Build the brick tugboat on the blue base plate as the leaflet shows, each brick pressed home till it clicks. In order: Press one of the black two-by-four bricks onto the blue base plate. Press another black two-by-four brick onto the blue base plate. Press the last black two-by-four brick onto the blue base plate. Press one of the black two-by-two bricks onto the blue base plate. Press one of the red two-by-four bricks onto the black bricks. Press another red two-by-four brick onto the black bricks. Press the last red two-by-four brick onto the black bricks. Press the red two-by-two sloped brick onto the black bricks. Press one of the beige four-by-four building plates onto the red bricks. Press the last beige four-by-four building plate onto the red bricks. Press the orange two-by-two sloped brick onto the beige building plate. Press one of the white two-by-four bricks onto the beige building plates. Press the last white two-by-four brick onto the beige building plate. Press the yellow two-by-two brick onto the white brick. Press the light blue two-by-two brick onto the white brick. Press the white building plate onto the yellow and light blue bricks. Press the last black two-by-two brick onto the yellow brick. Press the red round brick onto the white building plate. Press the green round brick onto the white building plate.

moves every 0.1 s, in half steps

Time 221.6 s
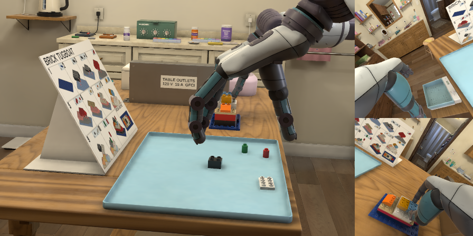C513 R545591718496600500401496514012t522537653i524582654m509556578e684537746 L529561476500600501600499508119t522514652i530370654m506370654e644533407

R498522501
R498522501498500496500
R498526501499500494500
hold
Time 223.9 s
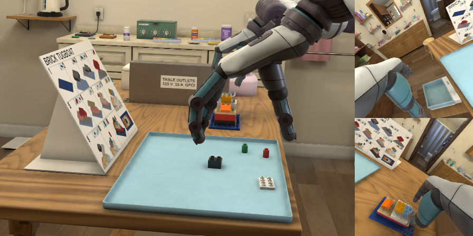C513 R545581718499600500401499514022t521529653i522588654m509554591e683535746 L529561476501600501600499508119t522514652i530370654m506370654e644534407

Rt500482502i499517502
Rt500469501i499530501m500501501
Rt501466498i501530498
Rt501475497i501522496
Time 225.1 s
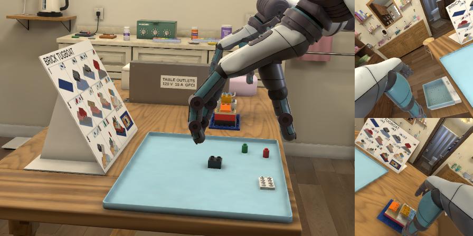C513 R546577709498600500400498503065t522499654i522615655m509554593e681533746 L529561476501600501600499508119t522514652i530370654m506370654e644533407

R507492402499472498500t500510500i500493499e477490493
R506494395499470498500t500510500i500492500e471490496
R506496395500470500500t500509496i500491496e466494494
R505498394498468501500t501510489i501490490e463494493
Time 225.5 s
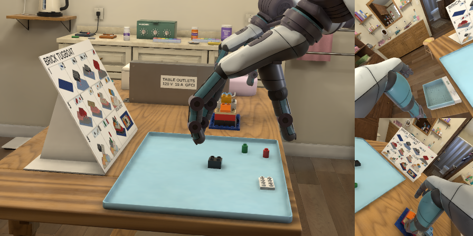C513 R547576686499600500402499481047t521512652i521605654m509554593e675531745 L529561476501600501600499508119t522514652i530370654m506370654e644534407

R508500395497468499500t502510484i502490485e457490489
R508502395499470498500i501496492
R506504395499470498500t501504493i501498495
R505504394497470499500t500501497i501499496
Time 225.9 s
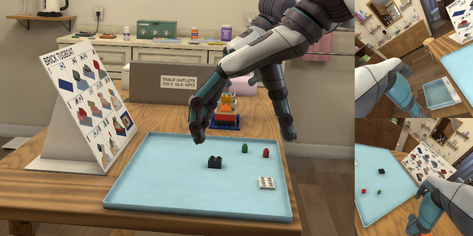C513 R549576663499600500409499459032t524522637i523595641m509554593e665530742 L529561476501600501600499508119t522514652i530370654m506370654e644534407

R507506393498470501500i501498496e444494485
R506508395500468500500e440488480
R506508395499468498500e435490475
R506510395497470499500e434498474
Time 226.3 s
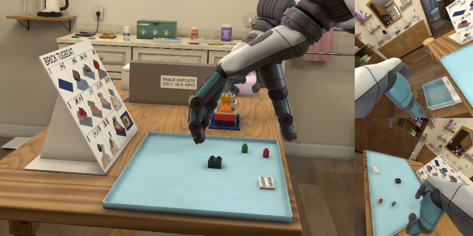C513 R550578640500600500421500439031t523523635i524593637m509554593e651528737 L529561476501600501600499508119t522514652i530370654m506370654e644533407

R506510395498470501500e433500470
R506512395500470500500e428500465
R506512395500470500500e426500460
R508516395499470498500e423506455
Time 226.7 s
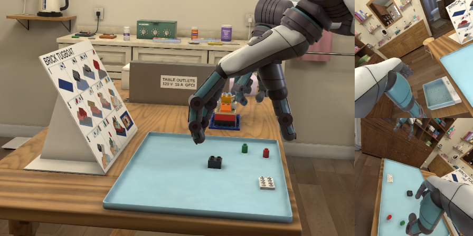C513 R551580617500600500437500422031t523523635i524593637m509554593e635527729 L529561476501600501600499508119t522514652i530370654m506370654e644534408

R508518395497470499500e423510450
R506520395498470501500e423512446
R505522398500470500500e423512441
R505522398500468500500e427512439
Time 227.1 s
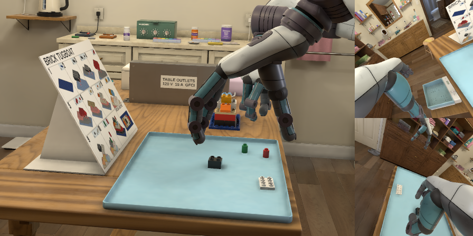C513 R552584594500600500457500410031t523523635i524593637m509554593e617529717 L529561476501600501600499508119t522514652i530370654m506370654e644534408

R508528399498468501500e429520434
R507534402498470501500e433526432
R506540406500472500500e436530431
R504542420500474500500e447536439
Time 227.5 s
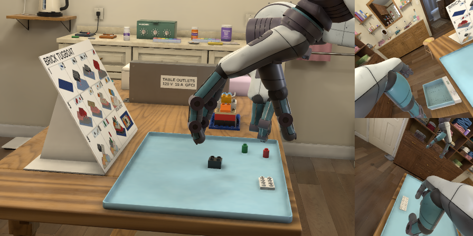C513 R554591572500600501479501402031t523523635i524593637m509554593e602534702 L529561476501600500600499508119t522514652i530370654m506370654e644534407

R503546441498478501500e462536452
R503540465498484501500e477530471
R501530484498490501500e489522485
R502520495
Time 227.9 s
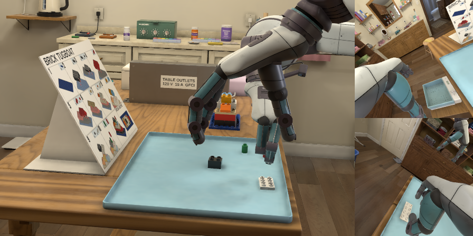C513 R555600563500600500492500400031t523523635i524593637m509554593e596540694 L529561476501600501600499508119t522514652i530370654m506370654e644534408

R499506498500498500500
hold
hold
R501512502
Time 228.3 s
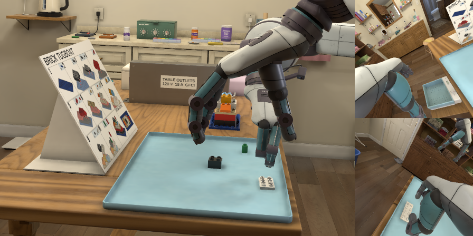C513 R554601563500600500493500400031t523523635i524593637m509554593e596541694 L529561476501600501600499508119t522514652i530370654m506370654e644534407

R501526502
R499534503
R498536501
R500534500
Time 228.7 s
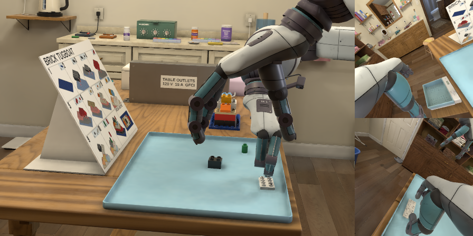C513 R554608564500600500493500400031t523523635i524593637m509554593e596545694 L529561476501600501600499508119t522514652i530370654m506370654e644534408

R500526500e502510499
R500518500e502506499
R502512499e500504500
R502510499e498500501
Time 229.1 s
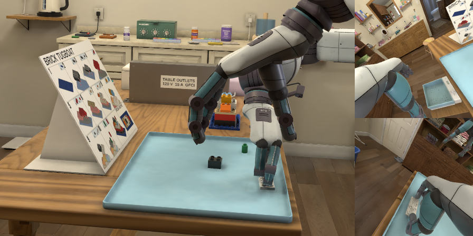C513 R555612563500600500493500400031t523523635i524593637m509554593e596547694 L529561476501600501600499508119t522514652i530370654m506370654e644533407

hold
hold
hold
Rt501501498i500499499
Rt501505498i501495499
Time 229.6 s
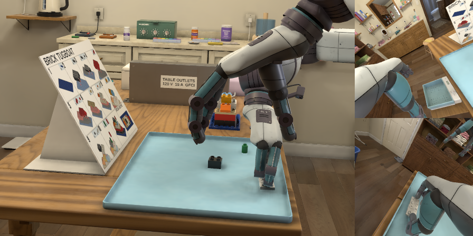C513 R555612563500600500493500400030t524523635i524593636m509554593e596547694 L529561476501600501600499508119t522514652i530370654m506370654e644534407

R500504500
Rt500500501i500501500
Rt500502500i500498499m500500499
R500502500t500504500i500496499m500499496
R500490500t500505499i500495499
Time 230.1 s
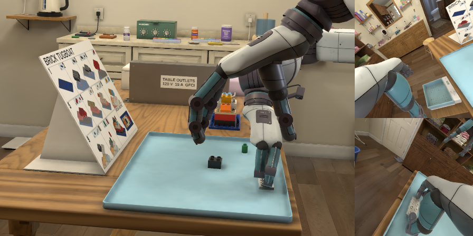C513 R555613563500600500493500400029t524524634i524592635m509554591e596547694 L529561476501600501600499508119t522514652i530370654m506370654e644534407

R499476503t500506498i501494498m500500496
R499454507500504500500m500500496
R500438518500510500500m500500496
R498436547500520500500m500500496e530454541
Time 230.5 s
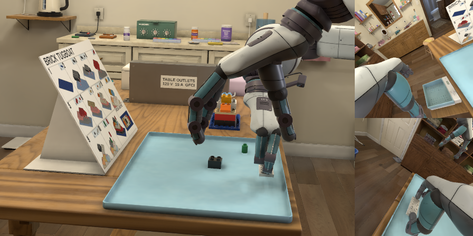C513 R554604565500600500489500401028t524524634i524592635m509554586e597543696 L529561476501600501600499508119t522514652i530370654m506370654e644534407

R497444577500528500500e554452567
R494454596500530500500m500500496e564464574
R494462605500530500500e573474578
R493474607499532498500m500501497e574484573
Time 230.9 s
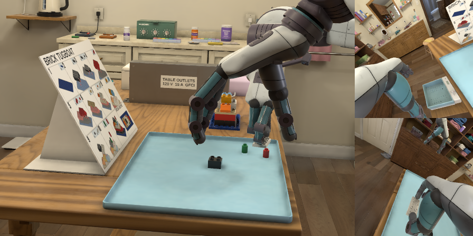C513 R553593585500600500468500405028t524524634i524592635m509554581e610534711 L529561476501600501600499508119t522514652i530370654m506370654e644534407

R491474606500532500500e580480571
R493480607500530500500e577488561
R493480607500530500500m500501499e578490556
R494486609502532499500e578494552
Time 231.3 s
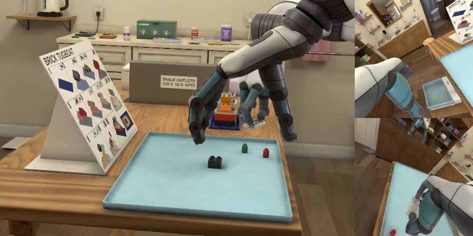C513 R552589608500600499446499416029t524524634i524592635m509555580e628532726 L529561476501600501600499508119t522514652i530370654m506370654e644534407

R491484608502532499500e578494547
R491486608500532500500e578496543
R492490610500532500500e578494538
R494490609502530499500
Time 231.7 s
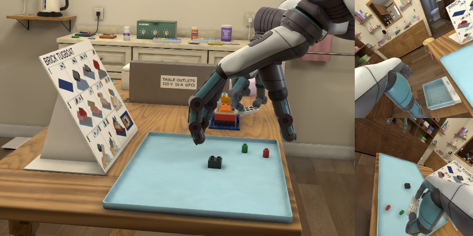C513 R550585632500600499427499432029t524524634i524592635m509556579e646531736 L529561476501600501600499508119t522514652i530370654m506370654e644533407

R494492609502530499500
R492494610502532499500
R492494610500532500500e563502521
R492494610500532500500e559498516
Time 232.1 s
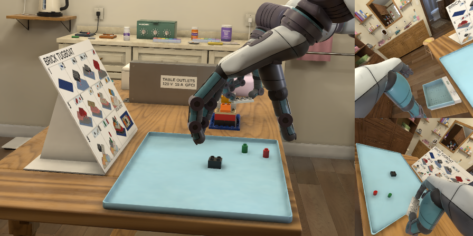C513 R549584657500600499413499451029t524524634i524592635m509556579e661532741 L529561476500600501600499508119t522514652i530370654m506370654e644534407

R494496609502532499500e556502516
R493496607502530499500e553504515
R492500610502530499500e545506510
R490500611501532502500e542504509
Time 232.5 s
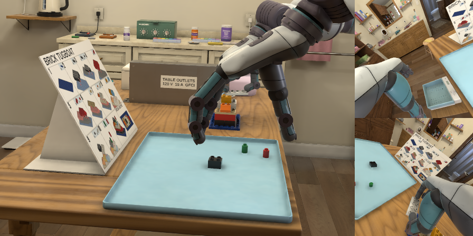C513 R547583681500600499404500473029t524524634i524592635m509556579e673533744 L529561476501600501600499508119t522514652i530370654m506370654e644534407

R492502610501532502500
R493504607502532499500
R492506605502532499500
R494512596503528501500
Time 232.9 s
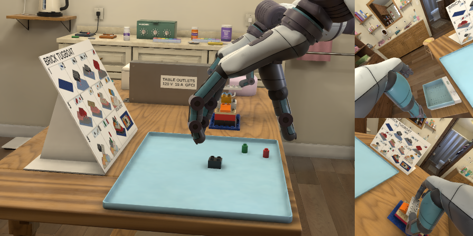C513 R546584705500600498400500497029t524524634i524592635m509556579e680535746 L529561476500600501600499508119t522514652i530370654m506370654e644534407

R494514580503522501500e514502502
R495518555502516499500e507496501
R496518533500512500500
R498512514501506502500
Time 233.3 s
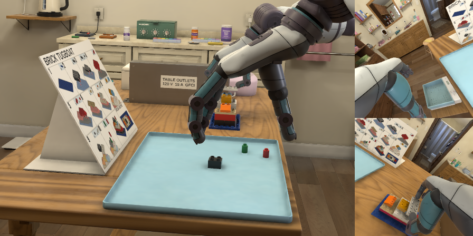C513 R545588718500600498401500510029t524524634i524592635m509556579e682535746 L529561476501600501600499508119t522514652i530370654m506370654e644534407

hold
hold
R502500499502500499500
hold
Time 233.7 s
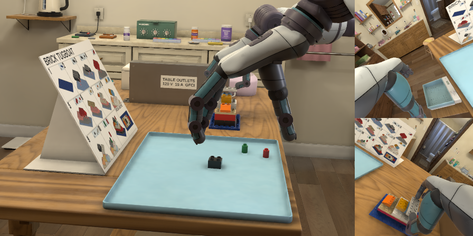C513 R545588718499600499401499511029t524524634i524592635m509556579e683536746 L529561476501600501600499508119t522514652i530370654m506370654e644534407

hold
R497506499500498500500
R497512499500496500500
R500512500
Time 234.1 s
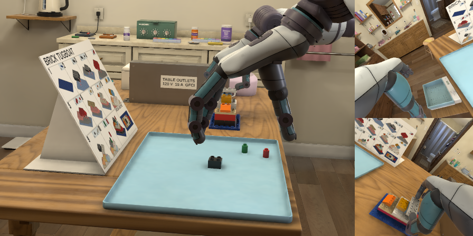C513 R545589718500600500400500509029t524524634i524592635m509556579e682536746 L529561476501600501600499508119t522514652i530370654m506370654e644534407

R500508500
R500504500
R500504500
hold
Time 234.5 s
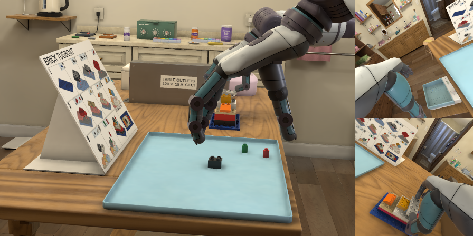C513 R545590718499600499400500509029t524524634i524592635m509556579e682536746 L529561476501600501600499508119t522514652i530370654m506370654e644534407

hold
R500508500t500507497i501493498
R500514500t501512496i502488497m500500501
R500518500t501515495i503485495
R498522501500500500500i503484495m500500499
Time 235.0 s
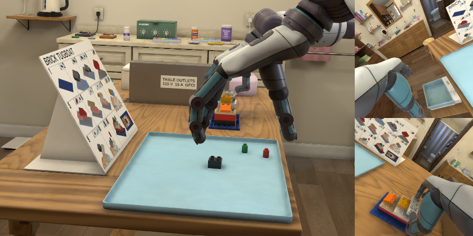C513 R545591718499600499400499509029t524525633i524593635m509556580e683537746 L529561476500600501600499508119t522514652i530370654m506370654e644534407

R498522501m500500499
R500526500
R498528501
hold
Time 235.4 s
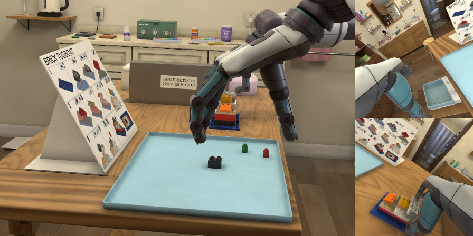C513 R545592718498600499400498509029t524525633i525593635m509556579e683537746 L530561476500600501600500508119t522514652i530370654m506370654e644534408

hold
R498518501t500508499i501491498
R498512501t500500501i500499500
R498506501t500499500i500500501
R498502501t500499500i500501502
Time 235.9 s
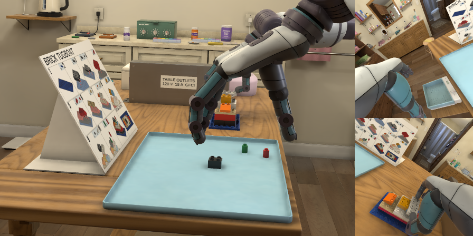C513 R545592718499600499400499509029t524524633i524593635m509556579e683537746 L529561476501600501600499508119t522514652i530370654m506370654e644534407

R500500500t499499501i499502503
R500496500t498498502i499503504
R500482500t498497505i498506509
R500466500t498498504i498506508
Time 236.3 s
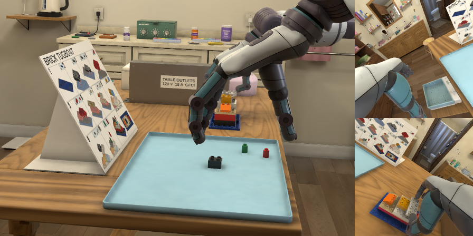C513 R545590718499600499400499509034t522522636i523596641m509556579e683537746 L529561476501600501600499508119t522514652i530370654m506370654e644534407

R499456498t499498504i500502503m500499504
R499456498t499499503i500499499m500500507
R500472500t500499502i500498498m500500507e498484501
Rt501499501i500499499m500500507e499490498
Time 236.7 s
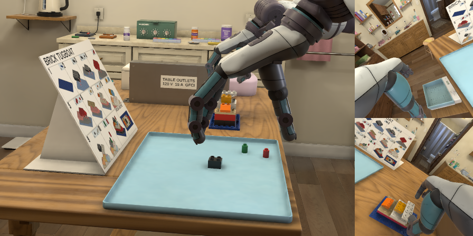C513 R545581718499600500400499509036t521520641i523598643m509555585e682534746 L529561476501600501600499508119t522514652i530370654m506370654e644534407

Rm500499506
Rm500499505
hold
Rt501497503i499504504
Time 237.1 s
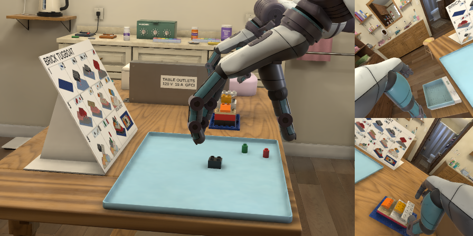C513 R545581718499600499400499509036t522519641i523597643m509554592e682534746 L529561476501600501600499508119t522514652i530370654m506370654e644534407

Rt502488510i498515510m500500501
Rt501478512i499525510
Rt493474506i500525504
Rt499481502i501514500
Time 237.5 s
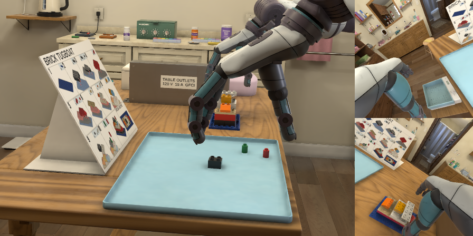C513 R545581718499600499400499509076t520493653i521627653m509554593e682534746 L529561476501600501600499508119t522514652i530370654m506370654e644534407

Rt502489499i501506499
Rt502496500
hold
R499498498t499506501i500498500
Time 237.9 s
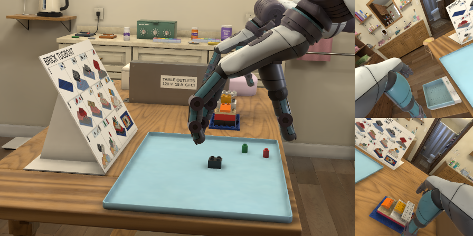C513 R545581718499600499400499509085t522486652i522629653m509554593e682534746 L529561476501600501600499508119t522514652i530370654m506370654e644534407

R498490490t499510501i499495501
R498482477t499512501i499493501
R496480453t500511501i500491502
R491482429500502500500i500490501
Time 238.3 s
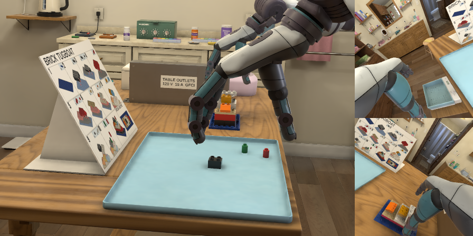C513 R544578711499600499400499510065t521502656i521620655m509554593e680533746 L529561476501600501600499508119t522514652i530370654m506370654e644534407

R488488408i500489500e458486491
R486492396500502500500t500501498i500490500e451482490
R486496391t500504499i500490500e443484487
R486498391500502500500t500508499i500490500e439482484
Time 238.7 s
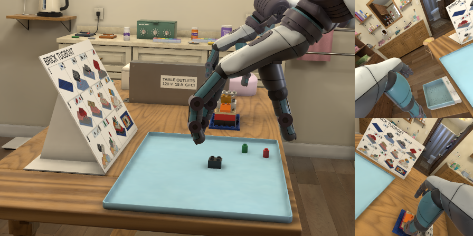C513 R541576688499600500401499511054t522506653i521606655m509554593e670530744 L529561476501600501600499508119t522514652i530370654m506370654e644534407

R486502391t500510500i500489500e433482481
R485504390t499511500i500489500e426482475
R485506390500502500500t500511500i501489500
R485508390t500510500i501495500
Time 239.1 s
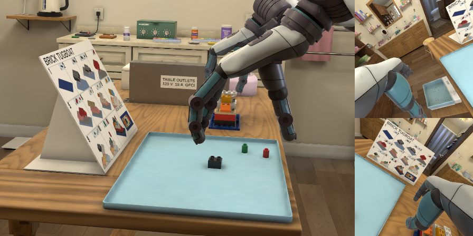C513 R538577664499600500401499513034t521519653i522592655m509554593e654526739 L529561476501600501600499508119t522514652i530370654m506370654e644533407

R486512391t500510500i500495500e418488462
R486512391500502500500t500499500i500497500e419482459
R486514391t500506499i501488498m500500498e417490455
R486516391t500501500i500498500m499500500e417494451
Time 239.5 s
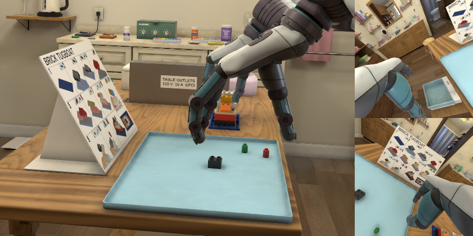C513 R534580640499600500401499514023t521525653i523584654m509554592e636524730 L529561476501600501600499508119t522514652i530370654m506370654e644534407

R486520391500502500500t500504500e413494442
R487522393t500503500i500499500m500500501e414494439
R487526393t501511498i502490498m500500497e417502433
R485530394500502500500t500501500i500502500m500500501e422504433
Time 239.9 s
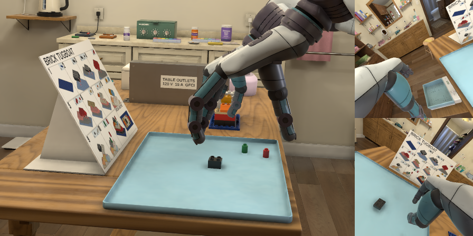C513 R532585617499600500401499515014t522532652i524580653m508554591e618523716 L529561476501600500600499508119t522514652i530370654m506370654e644534408

R487536398i499505501e426512427 Le503496501
R489542401t499496501e432514431
R490552418501502502500e442524439 Le498508501
R489544439e457518452
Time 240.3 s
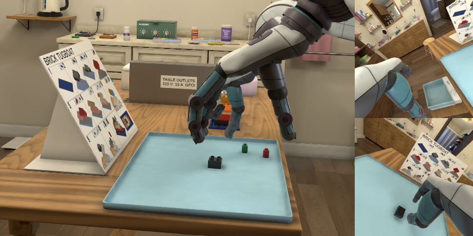C513 R529595597498600500401498517021t521529653i522587655m508554593e602525701 L529561476501600501600499508119t522514652i530370654m506370654e644532407

R498552463
R497532484
R500520496
hold
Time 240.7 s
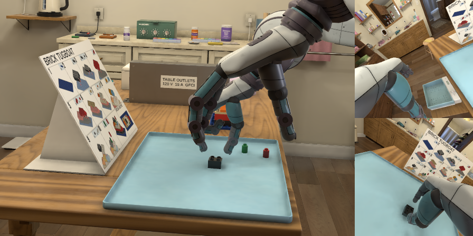C513 R528601594498600500401498517022t521528653i522587655m508554593e598530696 L529561476501600501600499508119t522514652i530370654m506370654e644534407

hold
hold
R500514500
R502526499
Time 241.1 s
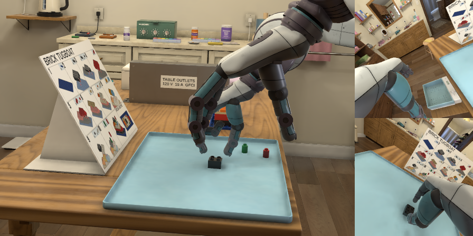C513 R528603594498600500401498517022t521528653i522587655m508554593e598531696 L529561476501600501600499508119t522514652i530370654m506370654e644534407

R502530499
R500526500
R500520500e499506498
R501514502
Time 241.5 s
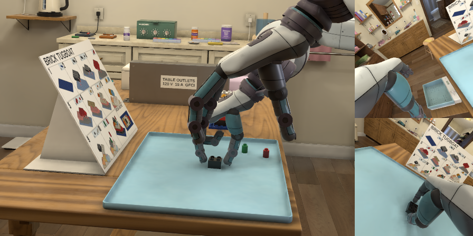C513 R529608593498600500401498517022t521528653i522587655m508554593e598534696 L529561476501600501600499508119t522514652i530370654m506370654e644533407

hold
hold
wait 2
Rt500504500i500496500
Rt500505500i500495500
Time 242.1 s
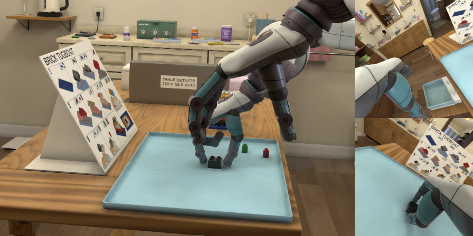C513 R529608594498600500401498517020t521529653i522586655m508554593e598534696 L529561476501600501600499508119t522514652i530370654m506370654e644533407

Rt500505500i501495500
Rt500504500i501494500
Rt500500499i500498500
Rt501509498i501490497m500500498
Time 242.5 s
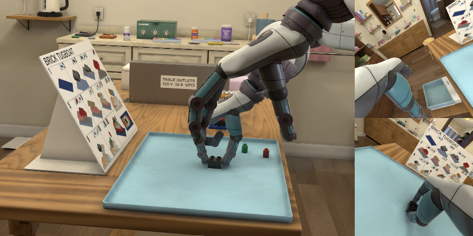C513 R529608594498600500401498517015t521533653i523582655m508554593e598534696 L529561476501600501600499508119t522514652i530370654m506370654e644533407

Rt502519495i503481494m500499496
Rt502526493i504476492
R499492498m500500496
R499478498t503526492i504476492m500500496
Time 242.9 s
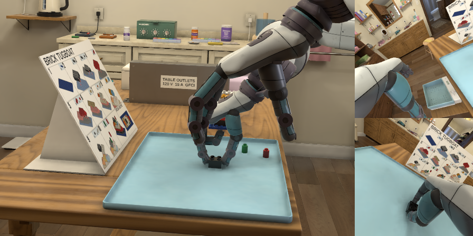C513 R529608594498600500401498517012t521534653i523580654m508554589e598534696 L529561476501600501600499508119t522514652i530370654m506370654e644533407

R500458504t503525492m500500496
R503440512m500500496e511462510
R506434532e526456527
R509434562m500500496e547462553
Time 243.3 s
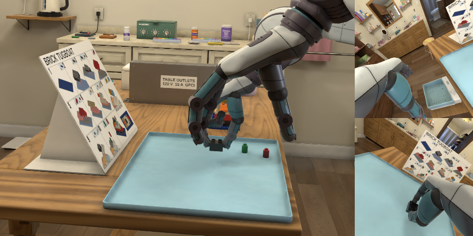C513 R529596597498600501401498517012t521535653i524580655m508554584e601527699 L529561476501600501600499508119t522514652i530370654m506370654e644533407

R511442588499498498500e562474570
R512456600t504524493m500500497e571486575 Le498506501
R511466603500498500500m500501498e578490576
R511466603e579494569
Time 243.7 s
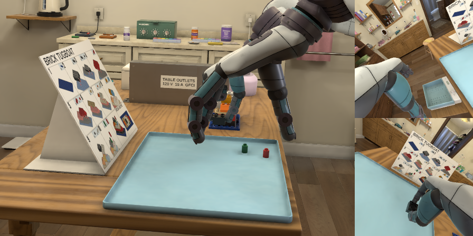C513 R531585617497600500401497515012t521535653i524580655m509554580e616523715 L529561476500600501600500508119t522514652i530370654m506370654e644533407

R517478605m500502498e581506568
R514478604499498498500e585502562
R513484607e584504555
R511486608e584504551
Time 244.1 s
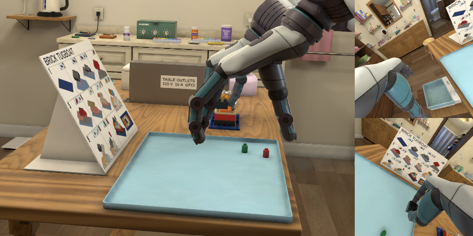C513 R535581641498600500401498514013t522535653i524580655m508556578e634524729 L529561476500600501600499508119t522514652i530370654m506370654e644533407

R513488607500498500500e584508547
R515488606e584510542
R516490608
R514494609
